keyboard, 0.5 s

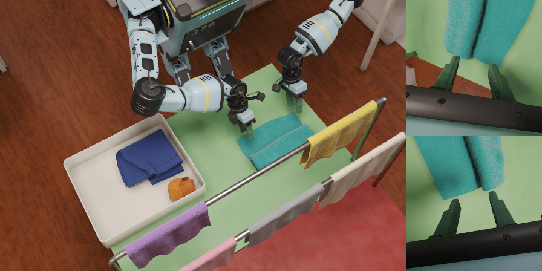R 94 1479 831, 23 92 -32, 48 -39 -79, 47. L 280 1481 942, 16 92 -37, -47 40 79, 47. Base. Camera 2372, -4 87 49, 100 4 0

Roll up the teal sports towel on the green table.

R> d13 f19 w27 i13 j11 x11 L> a30 f21 w2 i16 q1 j7 x12
